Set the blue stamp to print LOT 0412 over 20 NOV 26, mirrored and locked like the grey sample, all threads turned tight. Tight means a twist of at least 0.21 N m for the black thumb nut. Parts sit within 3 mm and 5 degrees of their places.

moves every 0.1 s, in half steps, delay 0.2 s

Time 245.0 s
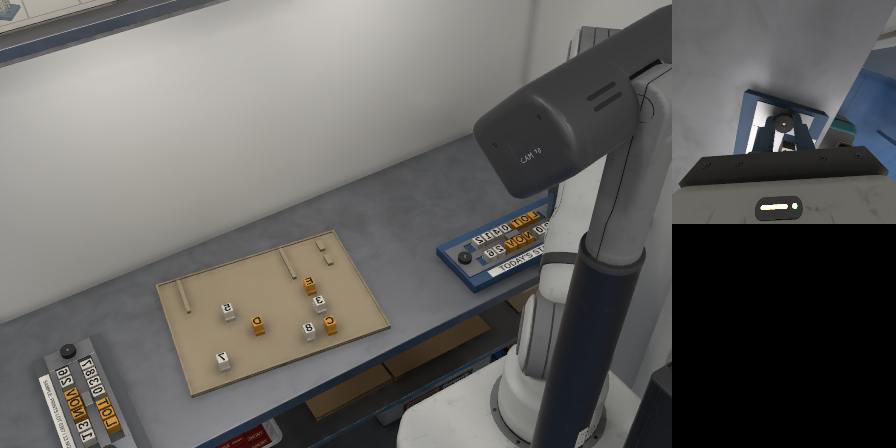C544 R609785549500600501579500439025e593656489

R498498501500570500500
R498498501500594500500
R498498501501606502500
R498498501501610502500
R500498500501610502500
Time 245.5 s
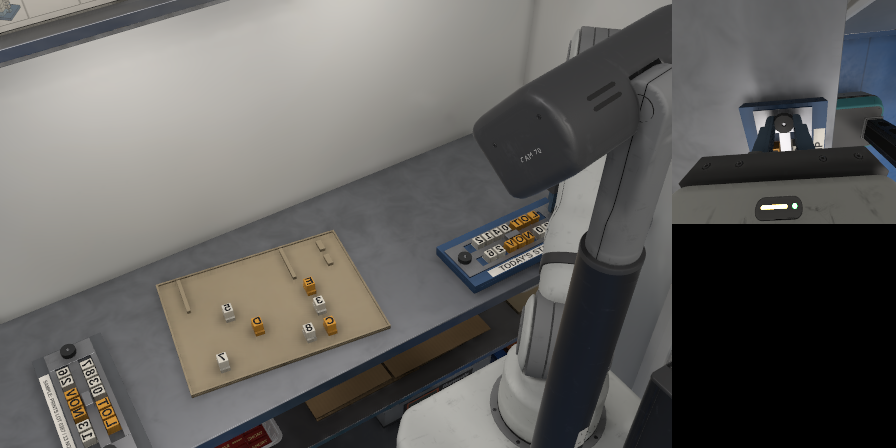C544 R609785549500600501532501405025e593656489

R500498500503612501500
R500498500502612499500
R498498501502610499500
R498498501502610499500
R498498501502610499500
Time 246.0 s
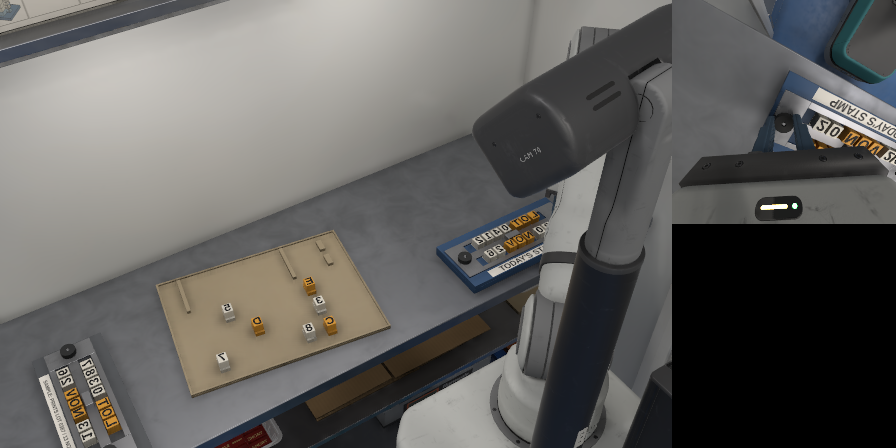C544 R609785549500600500434500425025e594656490

R500498500502610499500
R500498500502610499500
R500498500502610499500
R498498501502610499500
R498498501502610499500
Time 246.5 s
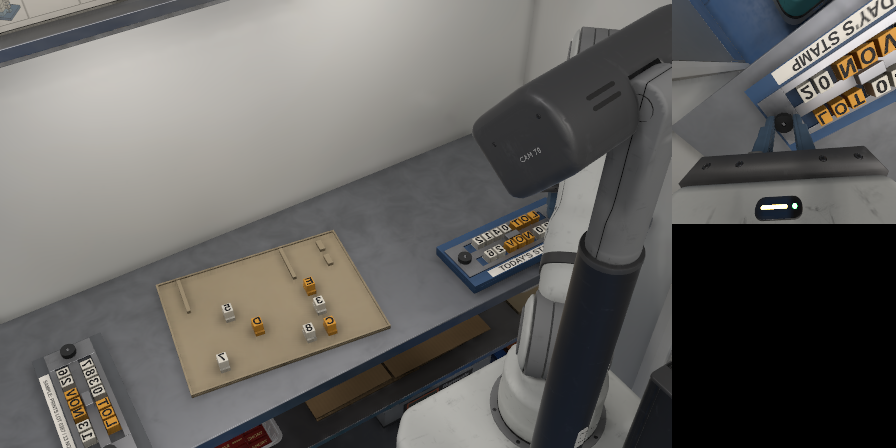C544 R609785549499600500402499518025e594657490

R498498501501610497500
R497498499501612497500
R497498499502612499500
R497498499500610500500
R497498499500610500500
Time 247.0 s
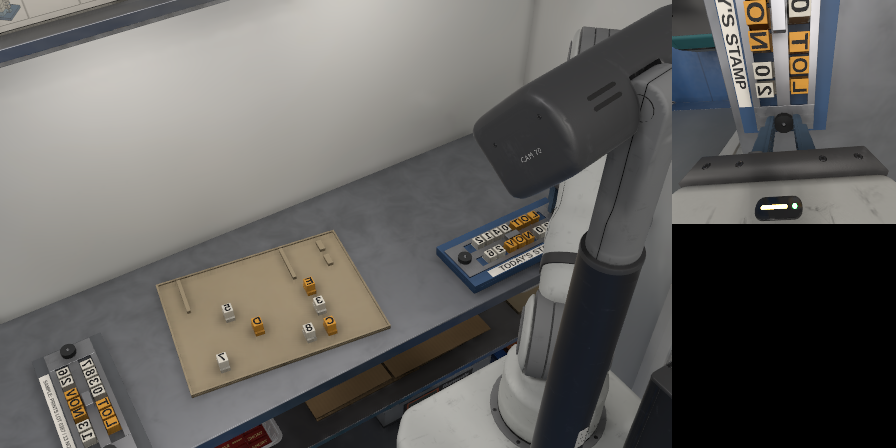C544 R609785549500600501466499594025e594656489

R498498501500610500500
R498498501500610500500
R498498501502610499500
R498498501502610499500
R498496501500600500500
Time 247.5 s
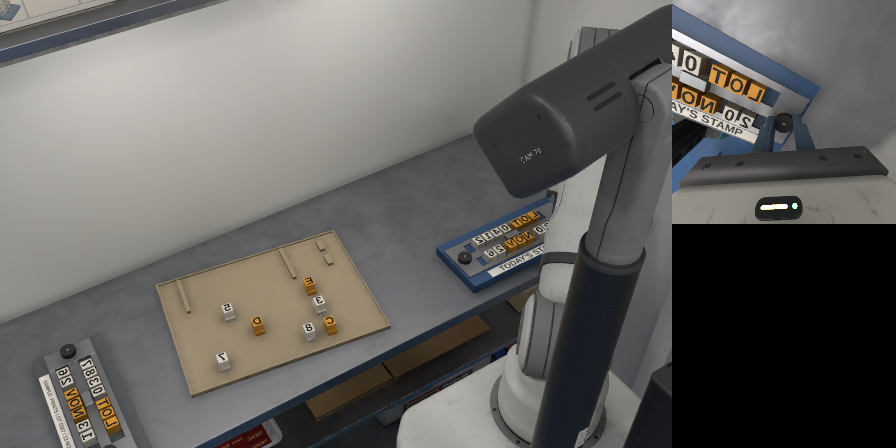C544 R609785549500600501564500577025e594656489

R498496501500584500500
R498496501502556499500
R498496501502524499500
hold
hold
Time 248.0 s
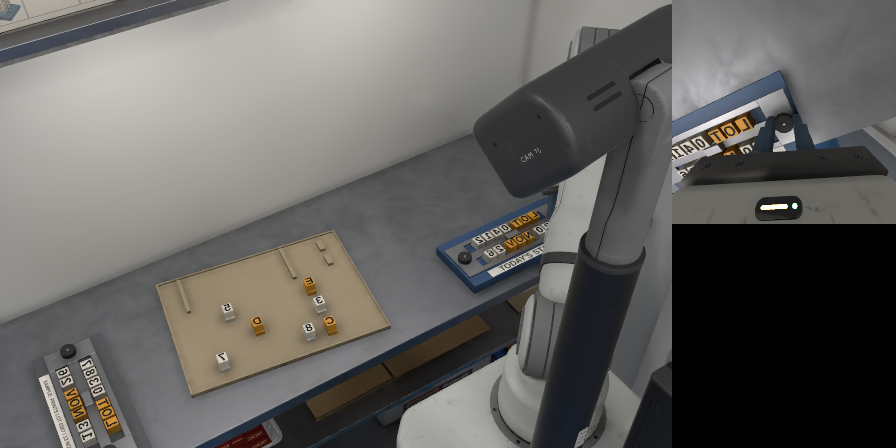C544 R609785549500600501599500514025e594656489

R498496501500500500510
R498496501500500500509
hold
R499500498
R501502497500494500500
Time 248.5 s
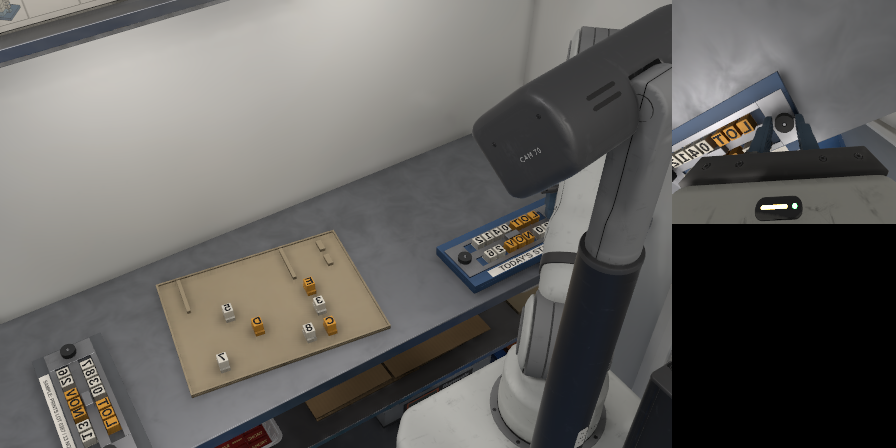C544 R608784549500600501599500513034e594656489

R502500499500472500500
R500498500500444500500
R500500500500418500500
R500500500500398500500
R500500500500390500500
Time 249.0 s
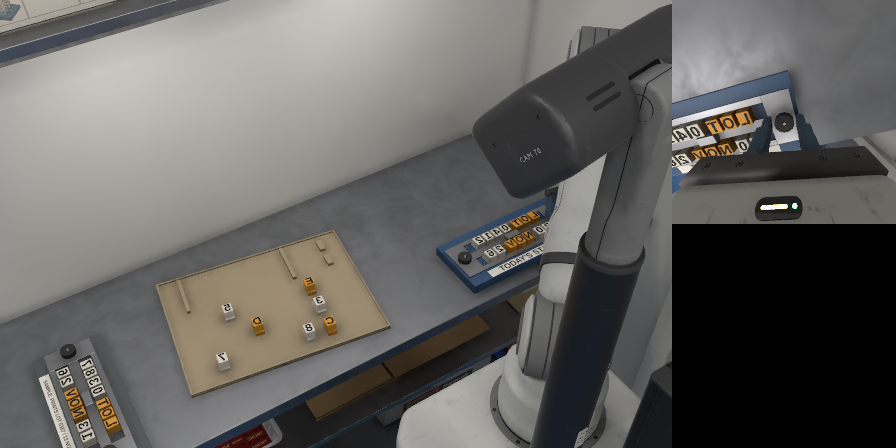C544 R609785549500600501587500549034e594656489

R500500500500390500500
R500500500500390500500
R500500500500390500500
R500498500500390500500
R499498498499390498500
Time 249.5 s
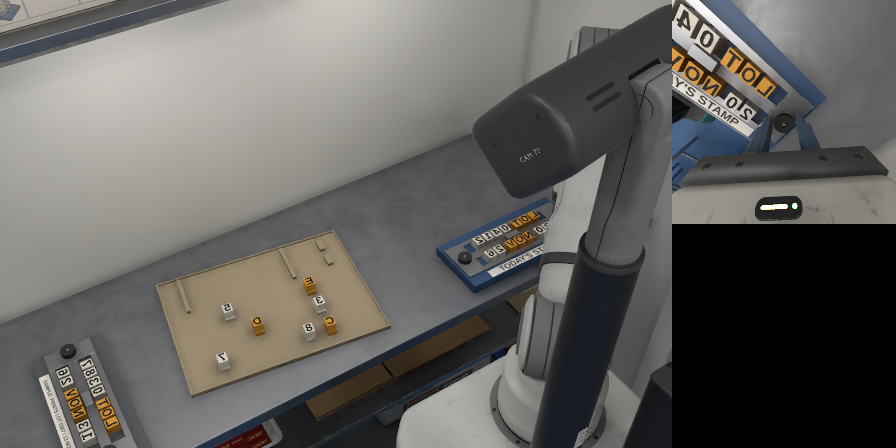C544 R608785549500600501502499600034e594656489

R499500498499390498500
R500500500500390500500
R501500502500390500500
R502500499500388500500
R500500500498388501500
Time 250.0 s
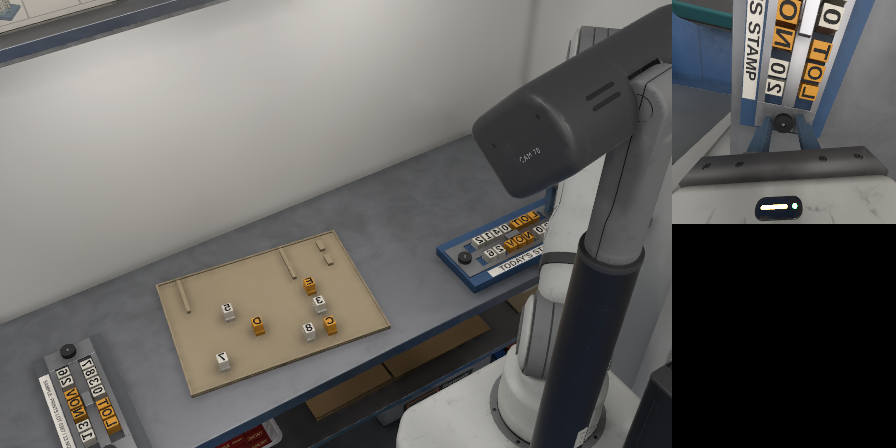C544 R609785549500600501415499552034e593656489

R500498500499390498500
R500498500499390498500
R499500498500390500500
R500500500500390500500
R500500500500390500500
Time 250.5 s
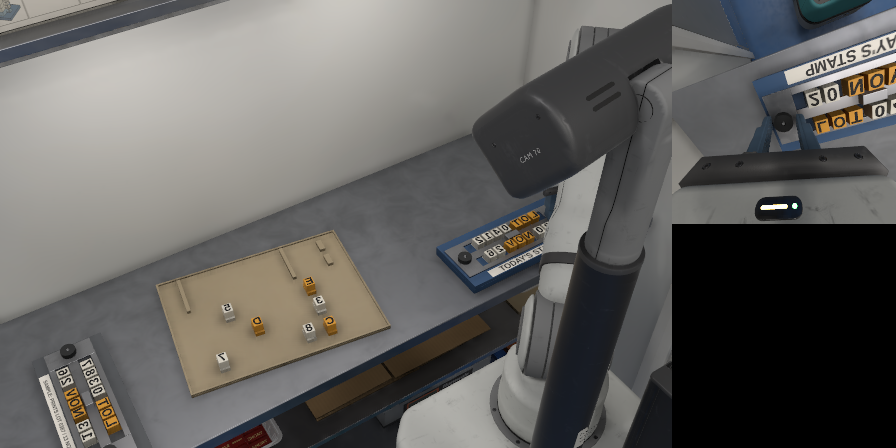C544 R608784549500600501412501453034e593656489

R500498500500390500500
R500500500499390498500
R500500500499390498500
R500500500500388500500
R500500500500388500500
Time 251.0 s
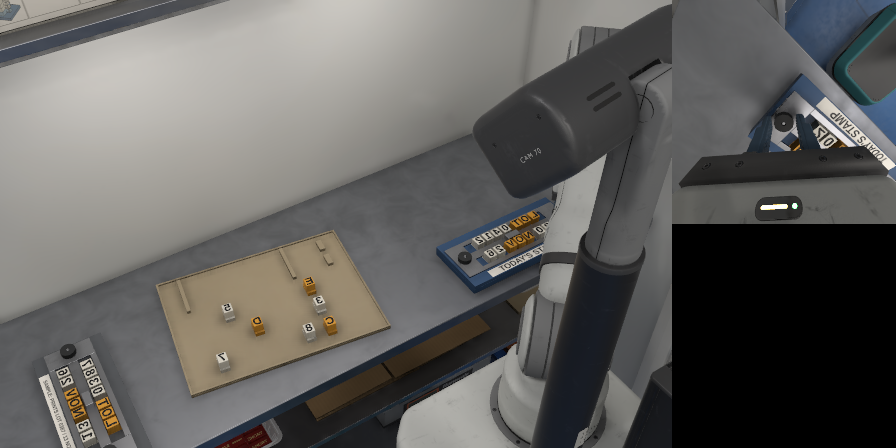C544 R608785549500600501496501400034e593656489

R502500499500394500500
R500500500500408500500
R500498500500428500500
R500498500500460500500
hold
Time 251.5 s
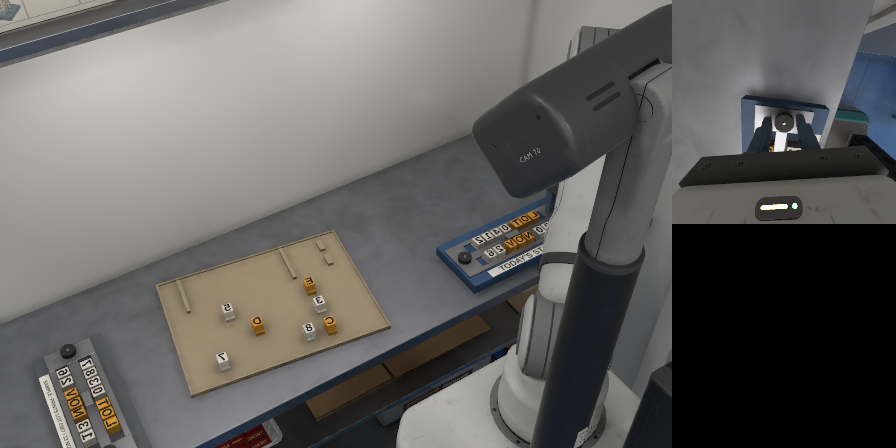C544 R609785549500600501576501435034e594656489

hold
R500500500500500500466
hold
hold
hold
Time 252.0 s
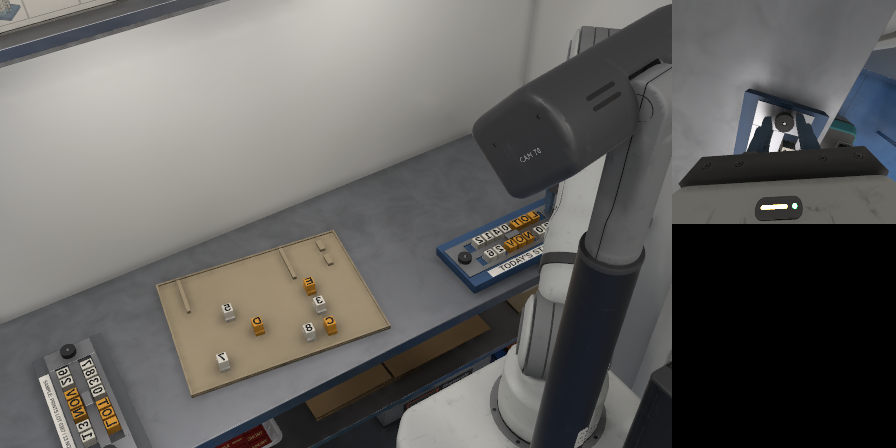C544 R609784549500600501580501439026e594656489

R498500501500506500500
R498500501500528500500
R500500500500556500500
R500500500500584500500
R500500500500602500500
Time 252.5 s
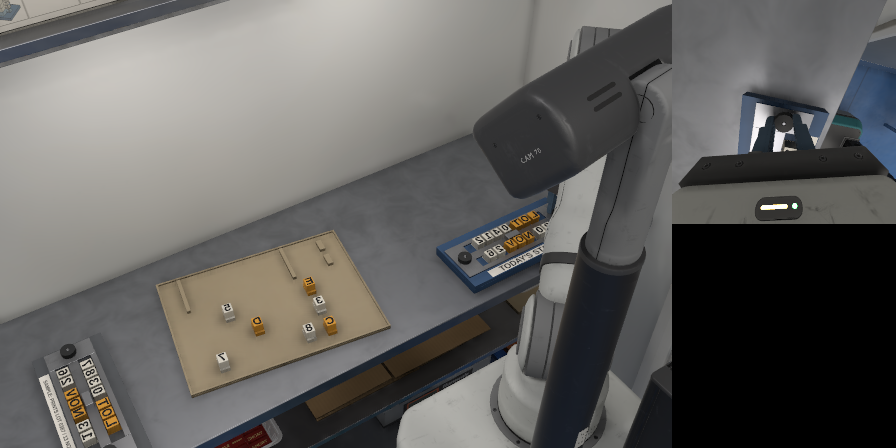C544 R609784549500600501565501424025e594656489

R500500500500608500500
R500500500500610500500
R500500500500610500500
R500500500500610500500
R500500500502612499500
